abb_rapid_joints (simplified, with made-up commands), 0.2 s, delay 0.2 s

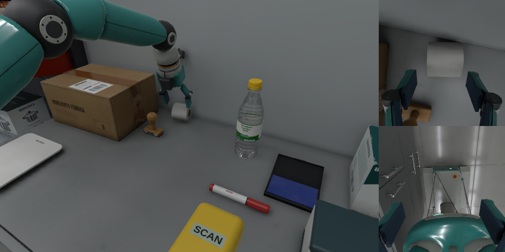R joints -37 41 62 -16 89 39, 484 40 254, 0 0 -100, 0 -100 0, 96. L joints 84 35 54 -9 53 19, 104 845 81, -5 32 -95, 99 16 0, 67. Torso joints 534. Camera 487 265 417, -43 73 -53, 87 50 -2
T_ROB_R: MoveAbsJ [-37.4,41.3,62.4,-15.8,88.9,39.4], v10, fine, tool0;
T_ROB_R: g_MoveTo 96.0;
T_ROB_L: MoveAbsJ [83.7,34.6,53.9,-8.6,53.4,19.1], v10, fine, tool0;
T_ROB_L: g_MoveTo 67.4;
Set_torso [534.5];

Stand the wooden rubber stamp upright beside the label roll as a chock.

T_ROB_R: MoveAbsJ [-37.4,41.4,62.3,-15.8,88.9,39.4], v10, fine, tool0;
T_ROB_L: MoveAbsJ [85.4,19.6,73.4,-5.7,54.1,15.6], v400, fine, tool0;
T_ROB_L: g_MoveTo 56.8;
